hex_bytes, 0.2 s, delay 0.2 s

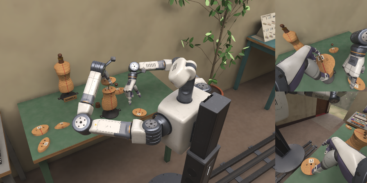R -8 977 1245, 33 91 -27, -61 -1 -79, 66, tips 15 -8 124, 15 102 125, 6 44 74, -10 40 66, -22 39 60. L -180 819 1242, 37 90 21, 52 -1 -86, 52, tips 15 -1 125, 15 -92 126, 6 -45 62, -10 -43 56, -22 -42 51. Base. Camera 1889, 1 59 81, 100 -1 0

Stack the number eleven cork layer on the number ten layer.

8008008008008008005188008008008008008008008008008008008008008008007B37FE8A28008008009DD800800800800800800800800800800800800800800800800800800
